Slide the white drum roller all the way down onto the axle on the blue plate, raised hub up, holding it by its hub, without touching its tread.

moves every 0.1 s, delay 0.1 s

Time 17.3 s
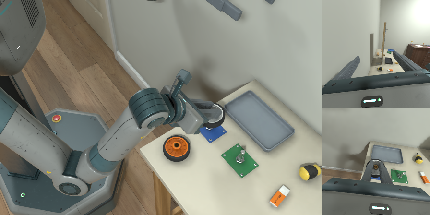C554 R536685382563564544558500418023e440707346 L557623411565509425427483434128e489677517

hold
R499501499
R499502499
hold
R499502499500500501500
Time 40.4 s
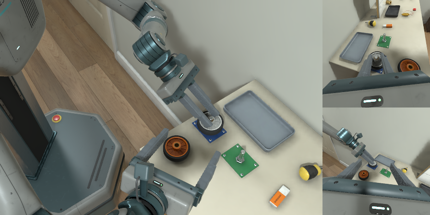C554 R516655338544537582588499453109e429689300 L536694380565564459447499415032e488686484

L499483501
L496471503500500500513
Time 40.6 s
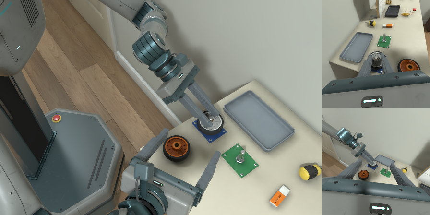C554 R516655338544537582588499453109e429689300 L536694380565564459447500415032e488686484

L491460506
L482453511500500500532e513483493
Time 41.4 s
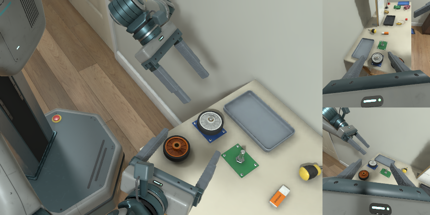C554 R516654338544537582588499453109e429689300 L522668388565564459447499415089e495677480

L498498502
hold
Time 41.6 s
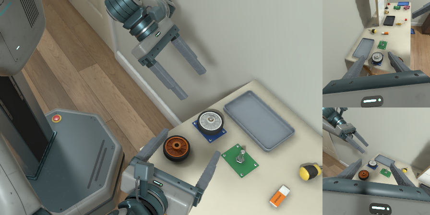C554 R516655338544537582588499453109e429689300 L521667389565564459447499415089e496676480

hold
hold
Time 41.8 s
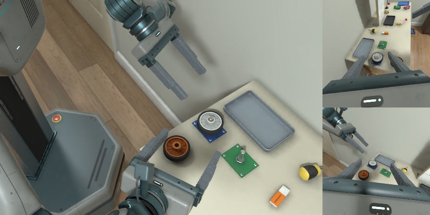C554 R516655338544537582588499453109e429689300 L521667389565564459447499415089e496676480

hold
hold
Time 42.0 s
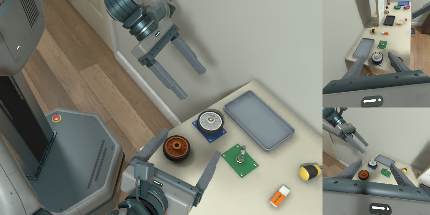C554 R516655338544537582588499453109e429689300 L521667389565564459447499415089e496676480

hold
hold
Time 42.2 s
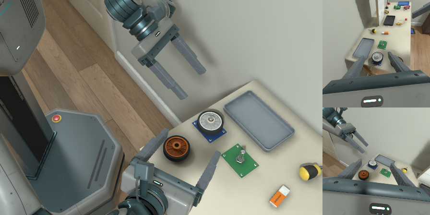C554 R516655338544537582588499453109e429689300 L521667389565564459447499415089e496676480

hold
hold
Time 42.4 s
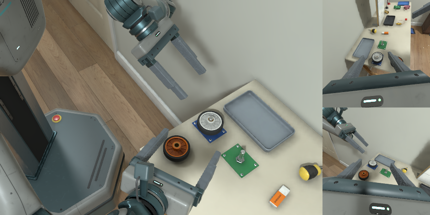C554 R516655338544537582588499453109e429689300 L521667389565564459447499415089e496676480

hold
hold
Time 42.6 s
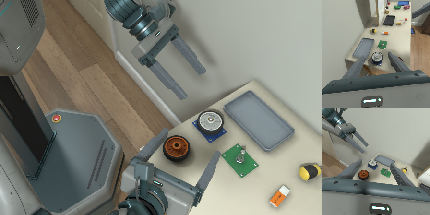C554 R516655338544537582588499453109e429689300 L521667389565564459447499415089e496676480

done
